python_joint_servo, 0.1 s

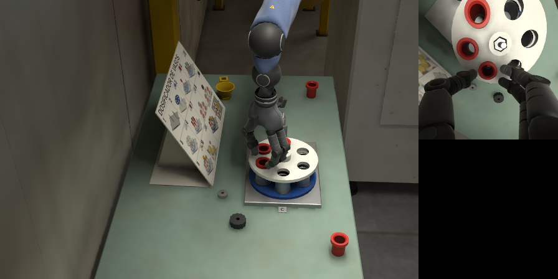R joints 97 28 -116 111 -66 -2 29, 674 -86 945, 0 2 -100, -79 61 1, 46, tips 0 -35 176, 15 34 178, -15 34 178. Torso joints 817. Base. Camera 567 1258 2009, 15 -79 -60, -99 -17 -3
arm.servo_j([1.701, 0.496, -2.016, 1.945, -1.155, -0.032, 0.506])
arm.gripper.move(0.046)
arm.move_thumb(0.000, -0.035, 0.176)
arm.move_index(0.015, 0.034, 0.178)
arm.move_middle(-0.015, 0.034, 0.178)
torso.move(0.817)
base.move(0.000, 0.000, 0.000)

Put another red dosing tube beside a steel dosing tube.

arm.servo_j([1.716, 0.467, -2.004, 1.989, -1.166, -0.025, 0.608])
arm.gripper.move(0.049)
arm.move_thumb(0.000, -0.037, 0.176)
arm.move_index(0.015, 0.035, 0.178)
arm.move_middle(-0.015, 0.035, 0.178)
